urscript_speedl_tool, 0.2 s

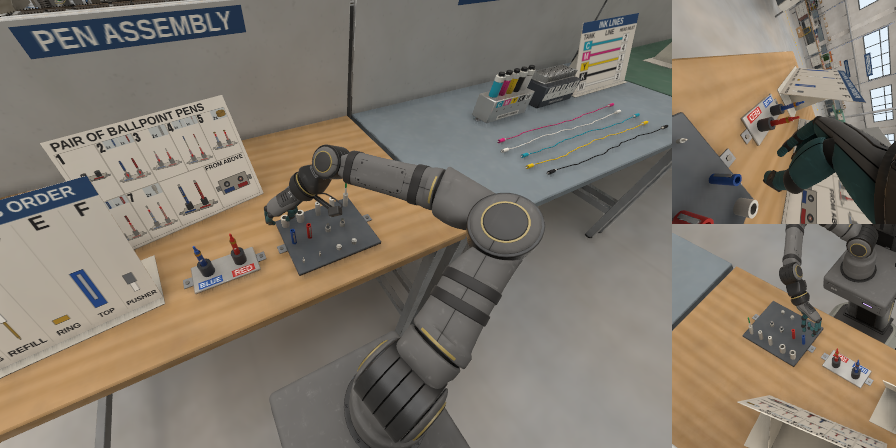R -136 503 467, -20 93 32, -91 -6 -41, 14, tips 13 19 105, 13 56 105, 5 36 62. Base. Camera 614, 0 74 67, 100 0 0

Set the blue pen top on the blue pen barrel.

speedl(in_tool([0.029, -0.070, 0.054, -0.16, -0.31, -0.06]), a=5)
rq_move(214)
set_thumb([0.000, 0.005, -0.001])
set_index([0.000, 0.013, 0.000])
set_middle([-0.003, 0.000, 0.011])
set_base([0.000, 0.000, 0.00])
